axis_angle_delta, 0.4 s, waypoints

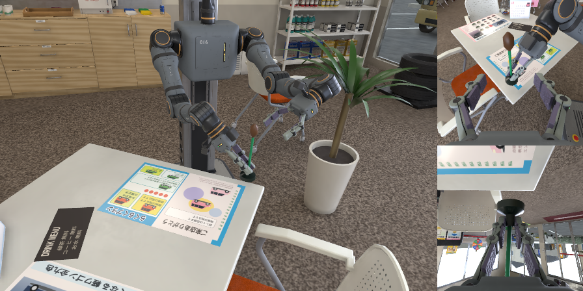R 706 -57 112, 47 55 -69, -76 65 0, 16. L 696 32 235, 15 -85 -50, -98 -18 0, 89. Camera 1450 -440 688, -80 30 -51, 33 94 4

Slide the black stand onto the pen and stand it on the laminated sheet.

right position: -1.1 -5.2 0.5; rotation: 0.03 0.02 -1.00 0.4; gripper: 0.0
left position: -0.6 6.5 1.4; rotation: -0.64 -0.60 -0.48 0.5; gripper: 10.6
